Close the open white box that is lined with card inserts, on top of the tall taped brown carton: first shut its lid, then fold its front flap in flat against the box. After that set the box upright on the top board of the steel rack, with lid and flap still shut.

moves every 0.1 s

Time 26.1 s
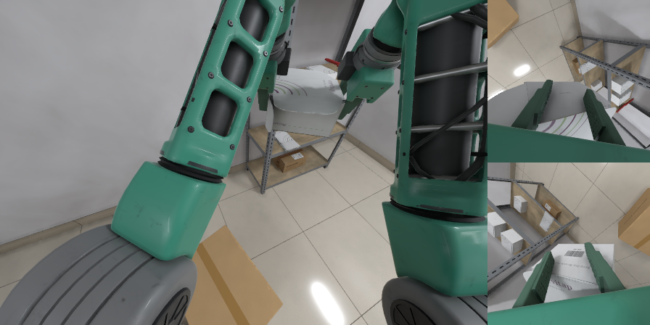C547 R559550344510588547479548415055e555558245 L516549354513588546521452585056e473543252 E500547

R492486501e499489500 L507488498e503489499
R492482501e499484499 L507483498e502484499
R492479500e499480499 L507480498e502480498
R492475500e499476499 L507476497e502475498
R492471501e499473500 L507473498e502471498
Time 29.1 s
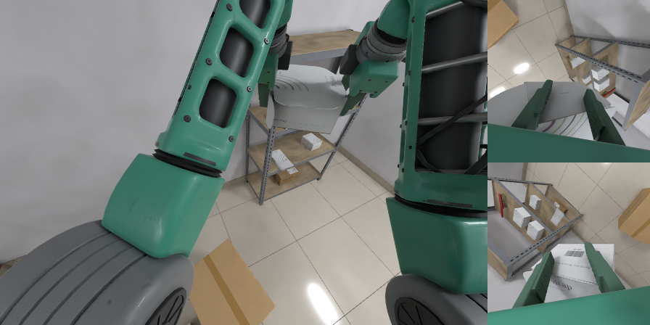C547 R559547344510588547479548415055e555556245 L516547354513588546521452585056e473540252 E500547

R492481500e499483499 L507483498e502483499
R492480500e499482499 L507482498e502482499
R492480501e499482499 L507482497e502482499
R492483501e499484499 L507485498e503485499
R492487501e499488498 L507489498e503491500
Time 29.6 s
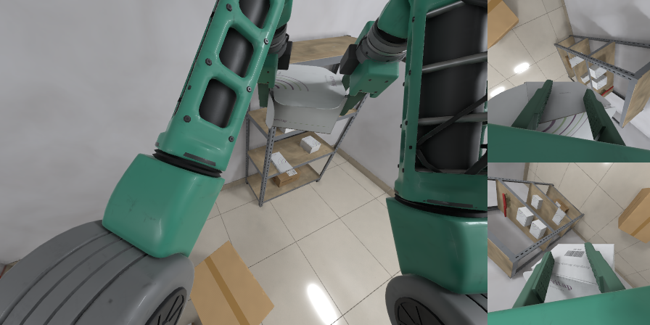C547 R559548344510588547479548415055e555556245 L516547354514588546521452585056e473541252 E500547

R492492500 L507494497e503495499
Re499497498 L507498497e503499499
Le502500498
Re499499499 Le503500499
hold
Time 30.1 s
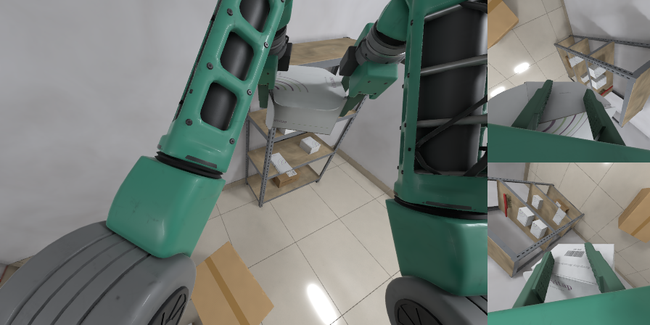C547 R559548344510588547479548415055e555557245 L516548354514588546521452585056e473542252 E500547

hold
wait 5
B501500500
B506499500
B515497500
B525494500
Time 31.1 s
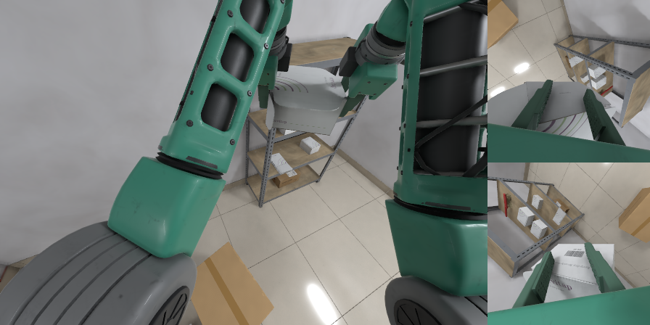C547 R559548344510588547479548415055e555557245 L516548354514588546521452585056e473542252 E500547

B535492500
B543491500
B550490500
B555488501
B560487501
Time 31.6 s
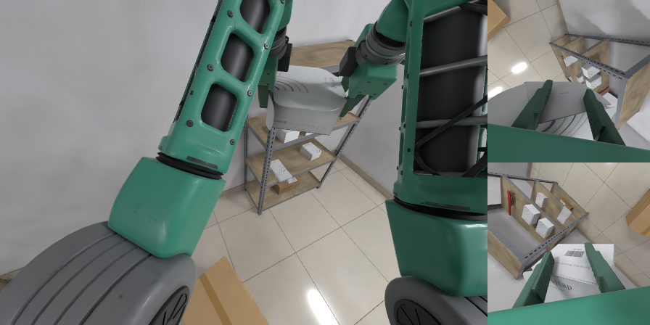C547 R559548344510588547479548415055e555557245 L516548354514587546521452585056e473542252 E500547

B564486500
B566485500
B566485501
B566486501
B564486500
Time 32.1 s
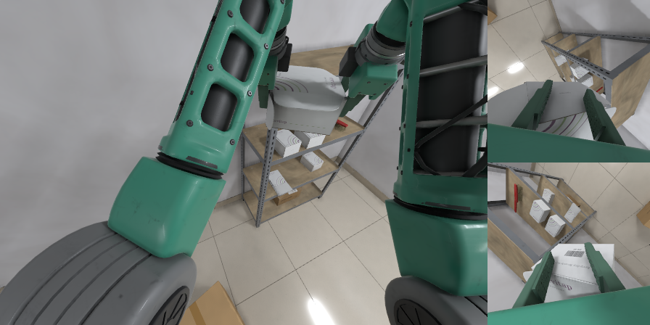C547 R559548344510588547479548415055e555557244 L516548354514587546521452585056e473542252 E500547

B560487500
B555488500
R492499501 B549490501
B542491501
B534492500
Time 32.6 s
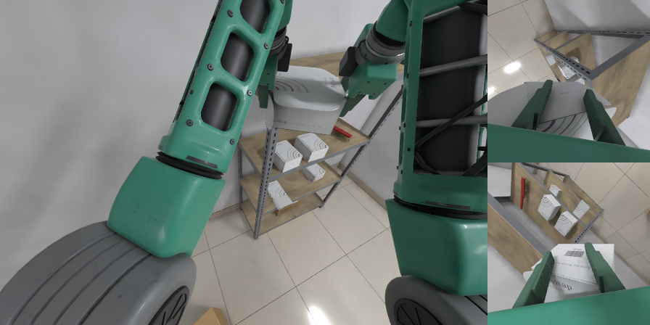C547 R559548344510588547479548415055e555557245 L516548354513588546521452585056e473542252 E500547

B525494500
B515497500
L507501497 B506499500
B506499500
B513497500
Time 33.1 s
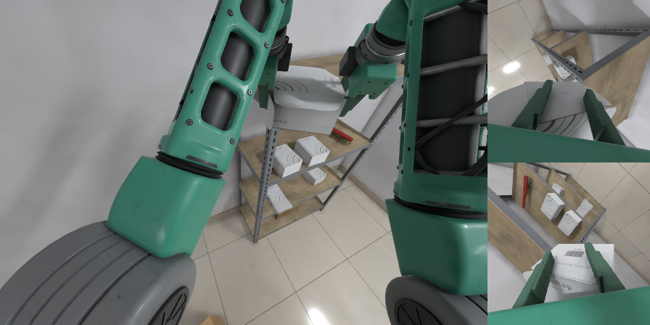C547 R559548344510588547479548415055e555556245 L516548354513588546521452585056e473542252 E500547

B524494500
B535492501
B543490501
B551488501
B557487500
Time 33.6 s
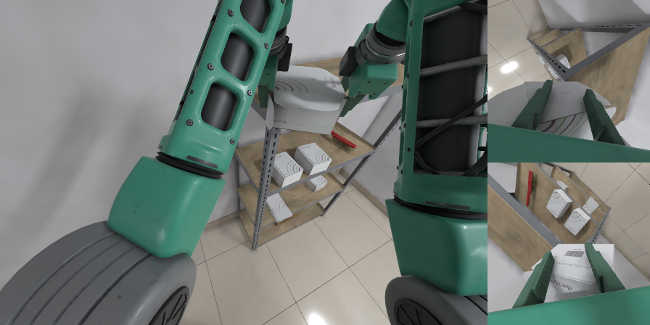C547 R559548344510588547479548415055e555557245 L516548354513588546521452585056e473542252 E500547

B562486500
B564486501
B565485501
B564485501
B563485501
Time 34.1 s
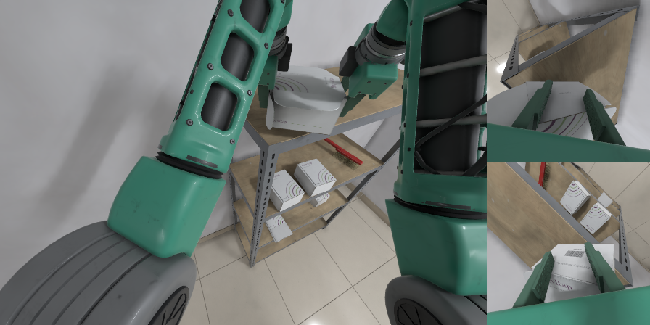C547 R559548344510588547479548415055e555557245 L516548354513588546521452585056e473542252 E500547

B560486501
B556488500
B550489500
B542490500
B533492501
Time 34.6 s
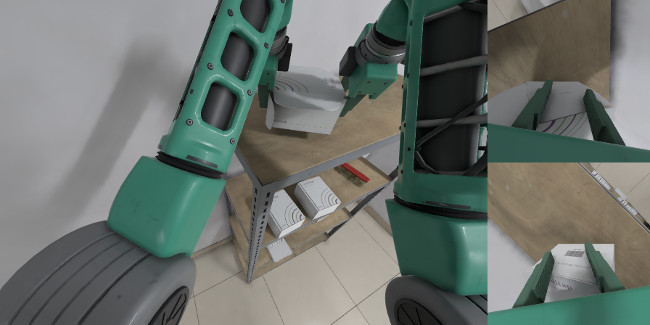C547 R559548344510588547479548415055e555557245 L516548354513588546521452585056e473542252 E500547

B524495501
B514497500
hold
hold
hold
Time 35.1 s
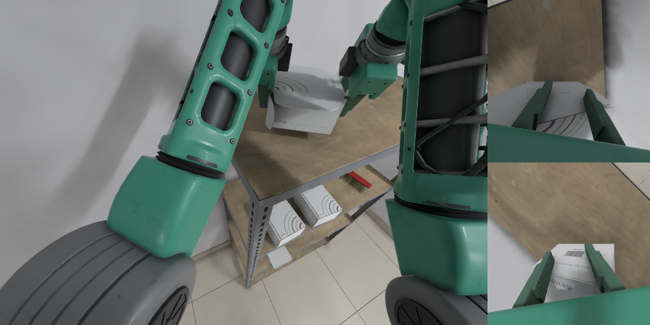C547 R559548344510588547479548415055e555556245 L516548354513588546521452585056e473542252 E500547

hold
hold
hold
R492501500 L507502498
R492503500 L507505497
R492505501 L507507497
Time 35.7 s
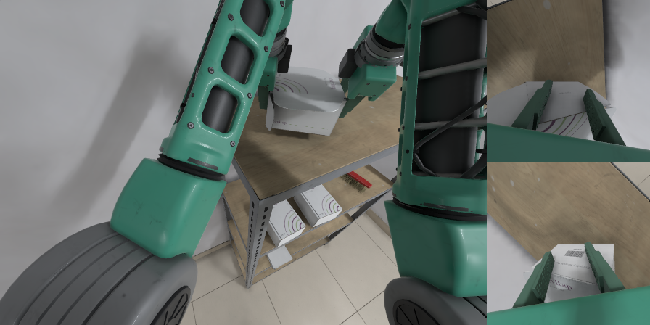C547 R559549344510588547479548415055e555557244 L516549354514588546521452585056e473543252 E500547

R492505501 L507507498
R492505501 L507507498
R492505500 L507507497
R492506500 L507508497
R492506501 L507508498
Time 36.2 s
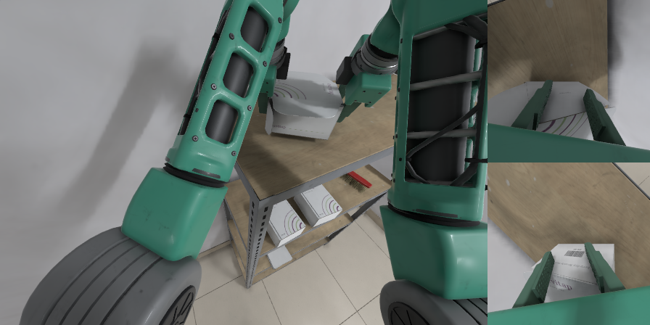C547 R559552344510588547479548415055e555560244 L516552354514588546521452585056e473547253 E500547

R492506501 L507507498
R492505501 L507507498
R492506501 L507507497
R492506501 L507507497
R492505500 L507507498
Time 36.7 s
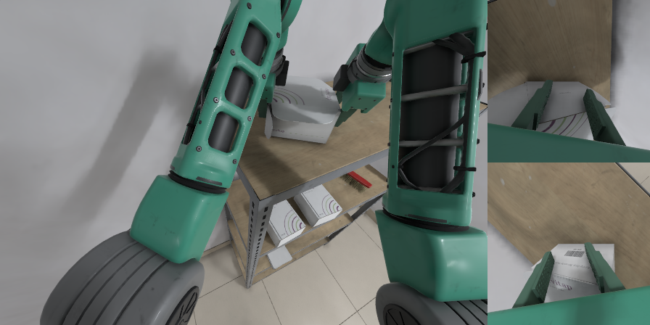C547 R559555344510588547479548415055e555563244 L515555354513588546521452585056e473550253 E500547

R492505500 L508507498
R492506501 L507508498
R492506501 L507507497
R492507501 L507509497
R500500500500500500500 L500500500500500500500
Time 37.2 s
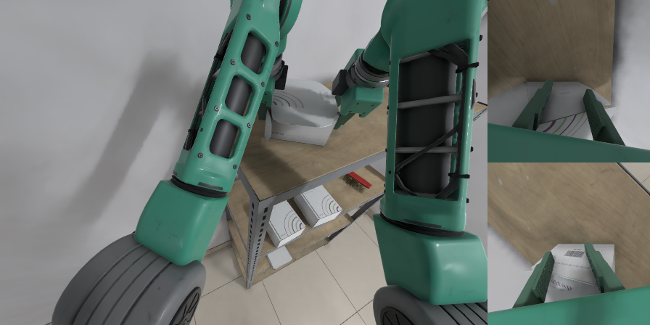C547 R559557344510587547479548415055e555565243 L516557354514587547521451585055e473553253 E500547

hold
hold
hold
hold
hold
R504500499 L496500502
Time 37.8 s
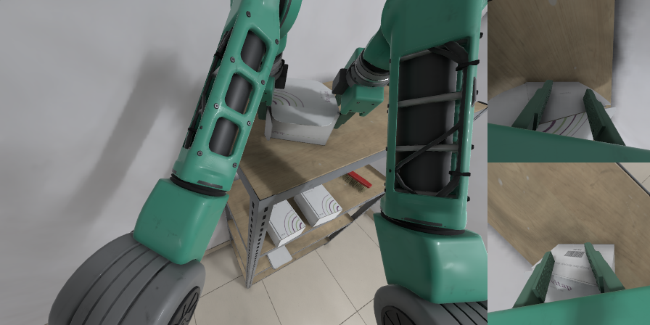C547 R559557344510588547479548415055e555564243 L515556354514587546521452585056e473552253 E500547

R509500498500500500508 L491500503500500500507
R514499496 L486499502
R516497493500500500523 L483498499500500500522
R518493487 L478493495
R521489482500500500527 L474489492500500500531
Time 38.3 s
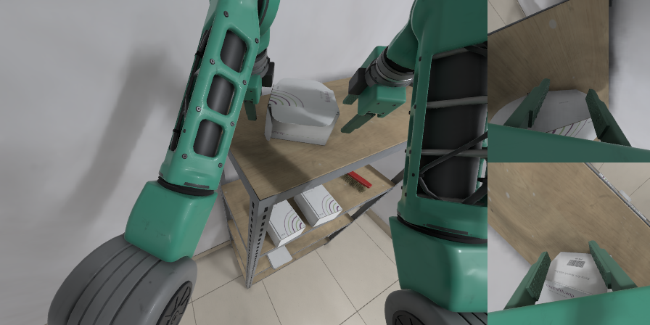C547 R567555340510588547479548415074e558565242 L507555354514587547521451585070e470555254 E500547

R519486476 L471485488501500500500
R516485472502500500517 L472486485502500500522
R512485467505500499500 L474485478504500499500
R510484464508500498508 L475484472508500498512
R507482460511500497500 L477482465512500497500
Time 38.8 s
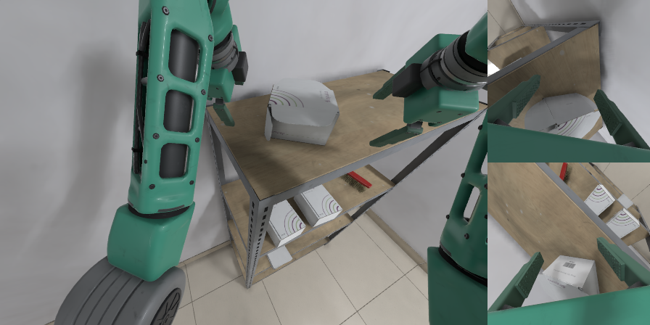C547 R573547324511583555480556420104e561568233 L494547344516582554520443580104e464565252 E500547

R504482459513500497500 L479483463513500497500
R502488472509500498500 L487489474508500498500
R501495488
hold
hold
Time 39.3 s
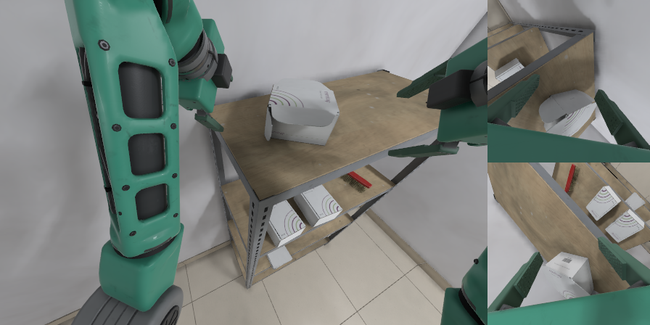C547 R574543315513576563481565426104e561575225 L489543335518576562518435574104e462575248 E500547

Re499506508
Re499506508
hold
hold
hold
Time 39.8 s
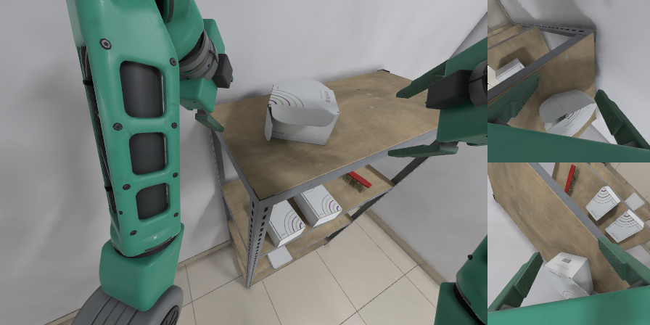C547 R574543315513577563482564426104e561576226 L489543335518576562519435574104e462575248 E500547

hold
hold
hold
hold
hold
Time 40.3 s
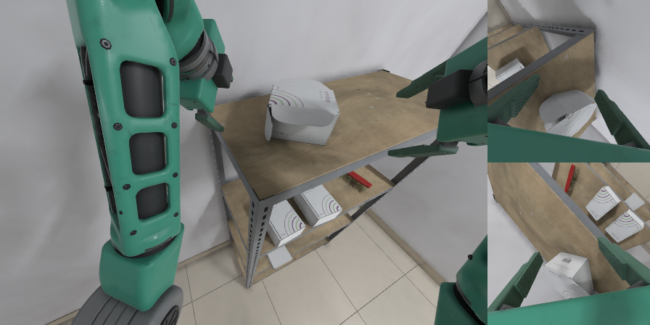C547 R574543315513577563482564426104e561576226 L489543335518576562519436574104e462575248 E500547

done
